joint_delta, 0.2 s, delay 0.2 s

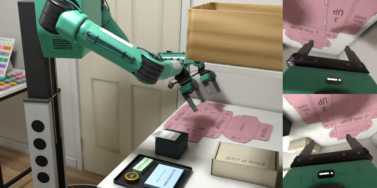R joints 63 7 -94 80 30 -81 103, 643 37 147, 54 -15 -83, 34 94 5, 110. L joints 30 23 -17 70 39 -62 -15, 749 322 112, 51 -23 -83, 34 94 -5, 110. Torso joints 830. Base. Camera 547 -1505 749, -11 93 -34, 99 12 1

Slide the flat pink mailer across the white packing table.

R468474485369485600470470 L553456485358500571447470 B500500500
